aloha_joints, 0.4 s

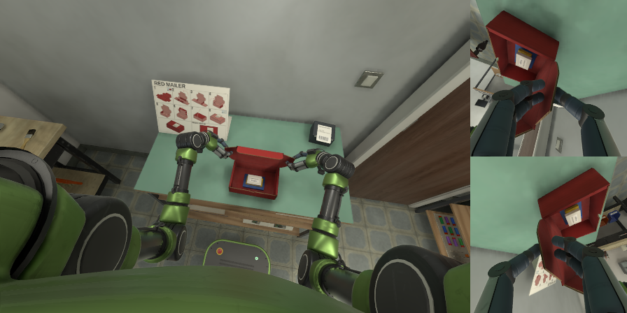R joints 12 -1 102 28 -61 -156, 542 -174 163, 13 67 -73, -92 36 16, 15, tips 0 -18 145, 12 13 147, -12 15 146. L joints 4 0 101 25 -59 -152, 551 123 163, 10 -67 -74, 94 31 -16, 9, tips 0 13 146, 12 -14 146, -12 -14 147. Torso joints 796. Base. Camera 99 11 935, 48 8 -87, 17 -99 0
[0.076, 0.001, 1.758, 0.434, -1.029, -2.654, 0.08, 0.000, 0.013, 0.146, 0.012, -0.014, 0.146, -0.012, -0.014, 0.147, 0.206, -0.020, 1.780, 0.491, -1.066, -2.727, 0.12, 0.000, -0.018, 0.145, 0.012, 0.013, 0.147, -0.012, 0.015, 0.146, 0.796, 0.000, 0.000, 0.000]

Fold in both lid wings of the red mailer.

[0.067, -0.011, 1.764, 0.429, -1.018, -2.648, 0.03, 0.000, 0.012, 0.145, 0.012, -0.006, 0.147, -0.012, -0.011, 0.147, 0.200, -0.033, 1.788, 0.488, -1.057, -2.723, 0.07, 0.000, -0.019, 0.145, 0.012, 0.004, 0.147, -0.012, 0.009, 0.146, 0.796, 0.000, 0.000, 0.000]
